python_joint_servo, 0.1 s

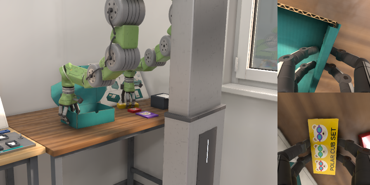R joints 21 30 24 28 25 -89 -146, 611 -406 821, 11 -6 -99, -87 48 -12, 49, tips 18 -32 146, 18 33 146, -18 33 146, -18 -32 146. L joints -11 4 43 44 34 -106 -37, 559 98 834, 7 -2 -100, -14 99 -3, 21, tips 18 18 143, 18 -19 143, -18 -23 144, -18 -1 143. Torso joints 781. Base. Camera -735 1075 1324, 63 -75 -21, -76 -65 2
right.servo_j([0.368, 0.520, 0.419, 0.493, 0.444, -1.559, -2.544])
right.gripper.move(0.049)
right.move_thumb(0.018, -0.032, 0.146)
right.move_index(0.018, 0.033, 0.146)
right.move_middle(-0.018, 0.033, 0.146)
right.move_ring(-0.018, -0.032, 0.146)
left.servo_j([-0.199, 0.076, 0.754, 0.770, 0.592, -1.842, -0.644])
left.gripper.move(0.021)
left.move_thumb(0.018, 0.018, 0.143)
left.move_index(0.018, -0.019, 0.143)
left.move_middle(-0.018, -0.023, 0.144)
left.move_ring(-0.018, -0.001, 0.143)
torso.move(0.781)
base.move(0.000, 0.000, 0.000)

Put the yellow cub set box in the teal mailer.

right.servo_j([0.368, 0.506, 0.440, 0.501, 0.452, -1.578, -2.536])
right.gripper.move(0.035)
right.move_thumb(0.018, -0.020, 0.144)
right.move_index(0.018, 0.014, 0.142)
right.move_middle(-0.018, 0.015, 0.142)
right.move_ring(-0.018, -0.015, 0.142)
left.servo_j([-0.200, 0.077, 0.751, 0.769, 0.590, -1.838, -0.644])
left.gripper.move(0.020)
left.move_middle(-0.018, -0.017, 0.142)
left.move_ring(-0.018, -0.009, 0.138)
